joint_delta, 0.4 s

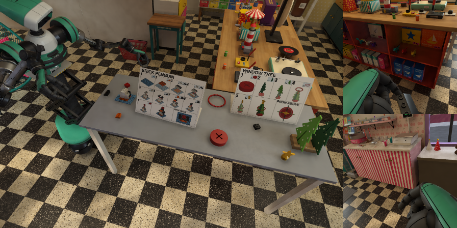R joints 78 58 -34 110 -143 98 -71, 609 -344 337, 68 24 -70, 34 -94 1, 29, tips 15 16 124, 15 77 125, 7 43 74, -10 40 66, -21 39 60. L joints 24 42 -1 104 23 -70 74, 610 393 50, 43 -32 -84, -61 -79 -1, 26, tips 15 -17 125, 15 -73 125, 6 -44 67, -10 -40 60, -20 -37 55. Torso joints 191. Base. Camera 1336 -736 929, -25 61 -75, 92 40 1

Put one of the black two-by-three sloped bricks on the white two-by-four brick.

R498502502499502497500501t500500500m500500500r500500500l500500500 L501500499502498498501485t503466490i506534488m500500500r500500499l501500500 B502457536
